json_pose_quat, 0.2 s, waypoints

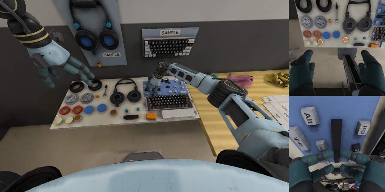R 565 -77 13, 2 36 -93, -100 6 0, 12, tips 19 -14 109, 19 14 109, -19 14 109, -19 -14 109. L 396 240 302, 0 0 -100, 0 -100 0, 112, tips 19 66 131, 19 -66 131, -19 -66 131, -19 66 131. Camera 126 -5 558, 57 -5 -82, -8 -100 0
{"right": {"position": [0.565, -0.077, 0.013], "rotation": [0.131, -0.674, 0.716, 0.126], "gripper": 0.012, "thumb": [0.019, -0.014, 0.109], "index": [0.019, 0.014, 0.109], "middle": [-0.019, 0.014, 0.109], "ring": [-0.019, -0.014, 0.109]}, "left": {"position": [0.396, 0.240, 0.302], "rotation": [0.000, 1.000, 0.001, -0.001], "gripper": 0.112, "thumb": [0.019, 0.066, 0.131], "index": [0.019, -0.066, 0.131], "middle": [-0.019, -0.066, 0.131], "ring": [-0.019, 0.066, 0.131]}}

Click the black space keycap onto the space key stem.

{"right": {"position": [0.565, -0.077, 0.008], "rotation": [0.132, -0.674, 0.716, 0.125], "index": [0.019, 0.013, 0.109]}}
